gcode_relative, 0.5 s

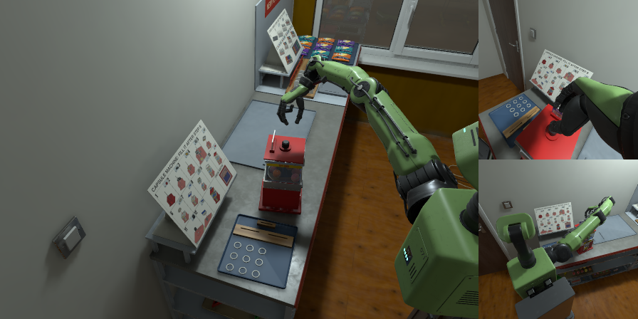R 372 -642 438, -7 38 -92, 98 19 1, 26, tips 15 27 124, 24 68 125, 6 68 125, -10 41 66. Base. Camera 447 433 1210, 9 -73 -67, -99 -10 -2

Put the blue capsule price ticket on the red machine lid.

G91 G1 X-55.2 Y5.7 Z8.1 A4.0 B-0.7 C7.9 S26.0
